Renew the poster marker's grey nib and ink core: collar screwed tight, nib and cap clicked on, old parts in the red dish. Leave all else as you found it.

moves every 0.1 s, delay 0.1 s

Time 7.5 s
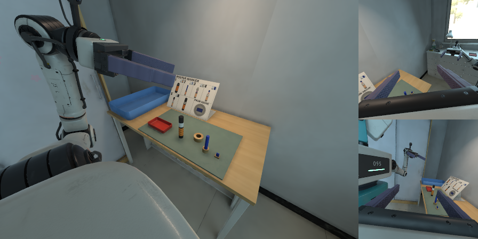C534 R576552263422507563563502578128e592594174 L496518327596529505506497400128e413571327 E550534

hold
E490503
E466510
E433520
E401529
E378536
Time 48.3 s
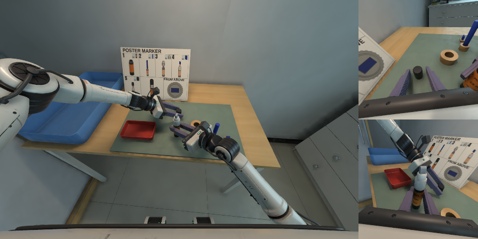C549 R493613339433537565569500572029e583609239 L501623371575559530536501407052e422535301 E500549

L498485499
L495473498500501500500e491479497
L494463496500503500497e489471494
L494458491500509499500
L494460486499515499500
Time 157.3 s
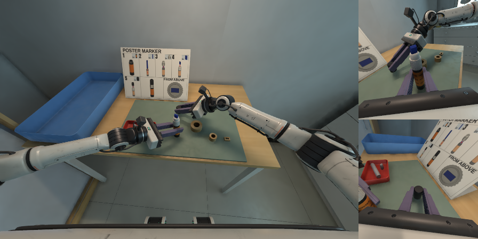C549 R497614371428554543551500586029e594573285 L501613338580536548552500414028e385570268 E500549

R500453493
R499453486
R499455480
R499459475
R498464471
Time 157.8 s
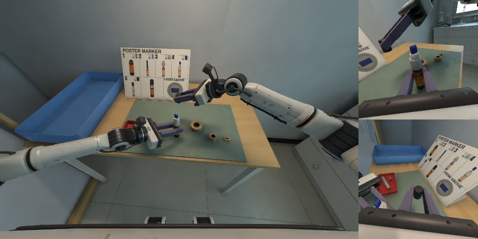C549 R497589364428554543551500586029e601562287 L501613338580536548552500414028e385570268 E500549

R497474464
R496484459
R496494458
R496503461
R497510470
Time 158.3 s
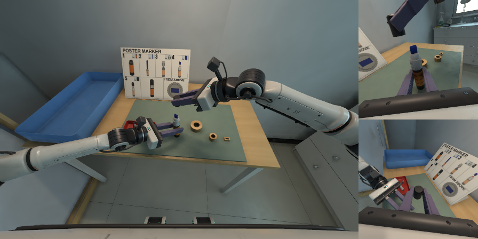C549 R496579343428554543551499586029e610557282 L501613338580536548552500414028e385570268 E500549

R497514481e505504494
R498517492
R499516498
R500513500
R501508501
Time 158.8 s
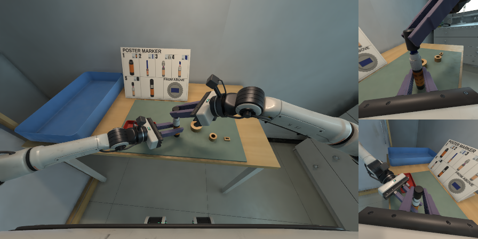C549 R495587336427554542550500586029e612560279 L501613338580536548552500414028e385570268 E500549

hold
R500501500
R500501500
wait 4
R499501501
R499503501
R499505501
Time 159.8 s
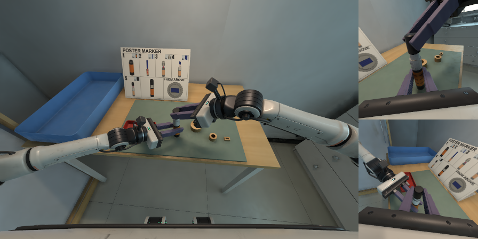C549 R495588336428554542550500586029e612561278 L501613338580536548552500414028e385570268 E500549

R500506500
R500505500
R500503500
hold
hold
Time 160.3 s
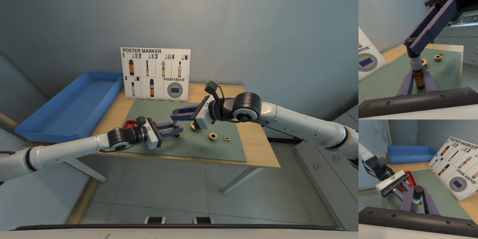C549 R495591336428554542550500586029e612562278 L501613338580536548552500414028e385570268 E500549

hold
R500502500
R500504500
R500507501
R500509501
R500510500
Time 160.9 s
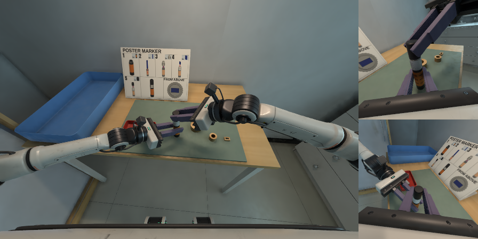C549 R495592336427554542550500586029e612563277 L501613338580536548552500414028e385570268 E500549

R501513500
hold
hold
R500508501
R500503501
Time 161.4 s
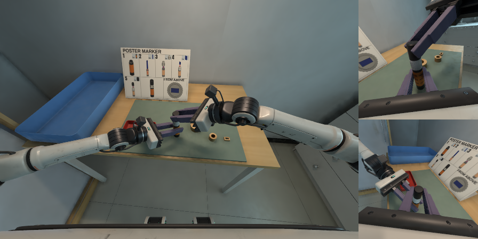C549 R494593337427553543550499587029e612564277 L501613339580536548552500414028e385570268 E500549

R500500501
R500497501
hold
hold
R500499500500500500531 L499502499
